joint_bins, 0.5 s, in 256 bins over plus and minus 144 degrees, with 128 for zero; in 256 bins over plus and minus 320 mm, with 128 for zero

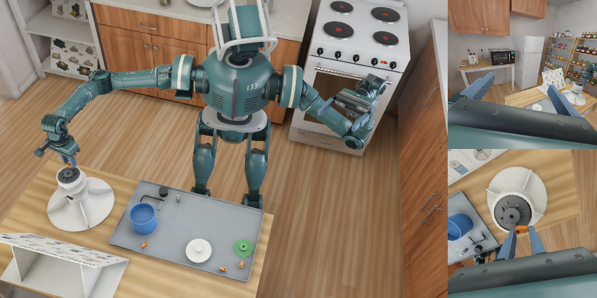R joints 64 82 -54 75 -97 100 11, 399 -597 234, -1 -1 -100, -33 -94 1, 26. L joints 39 56 33 121 -80 82 -6, 376 329 578, 78 -62 -7, -62 -76 -17, 110. Torso joints 397. Base. Camera 1250 37 1394, -65 -4 -76, -11 99 4

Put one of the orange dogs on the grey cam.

127 128 128 128 129 127 128 49 128 128 128 128 128 128 128 255 128 128 128 128
